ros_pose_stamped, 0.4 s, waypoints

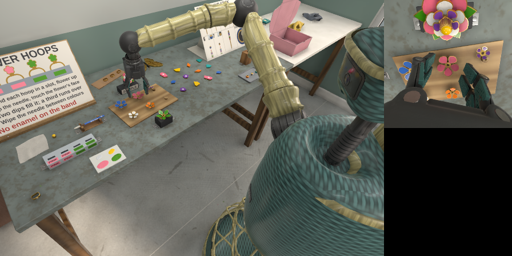R 723 -405 55, 0 -1 -100, -87 -50 1, 66. Base. Camera 391 396 706, 5 -69 -72, -99 -15 7
pose: {position: {x: 0.7225, y: -0.4047, z: 0.0550}, orientation: {x: 0.865, y: -0.501, z: 0.002, w: 0.005}}
gripper: {position: 0.0659}
base: {forward: 0.0000, left: 0.0000, turn_left: 0.000}

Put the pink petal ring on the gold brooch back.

pose: {position: {x: 0.7220, y: -0.4050, z: 0.0395}, orientation: {x: 0.865, y: -0.501, z: 0.002, w: 0.005}}
